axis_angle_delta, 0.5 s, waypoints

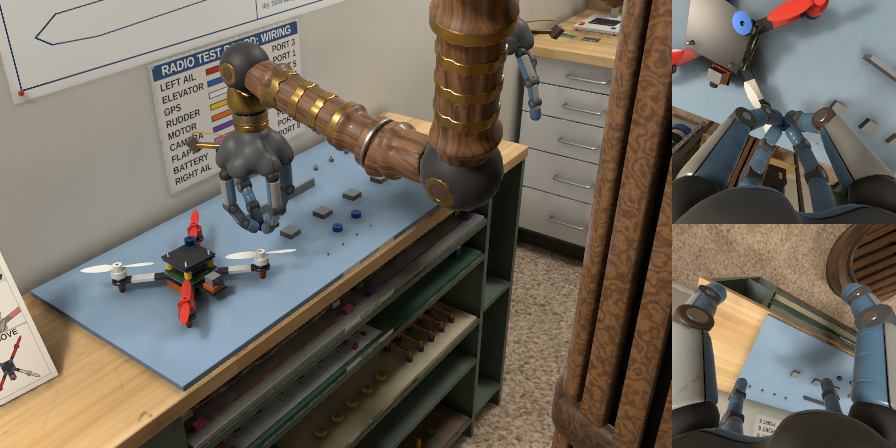R 602 -354 1061, 0 0 -100, 0 100 0, 195, tips 0 -110 179, 109 0 179, 0 109 179, -109 0 179. L 584 235 969, 0 -1 -100, 100 1 0, 14, tips 0 15 179, 17 0 179, 0 -18 179, -17 0 179. Base. Camera -449 736 1598, 73 -47 -49, -55 -83 -3

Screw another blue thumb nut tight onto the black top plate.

right position: 0.0 0.0 0.0
left position: 0.3 7.9 0.7; rotation: 0.01 0.00 1.00 32.9; gripper: 0.0; thumb: 0.0 -0.9 -0.5; index: -1.2 0.0 -0.6; middle: 0.0 1.2 -0.6; ring: 1.2 0.0 -0.7
base: 0.0 0.0 0.0
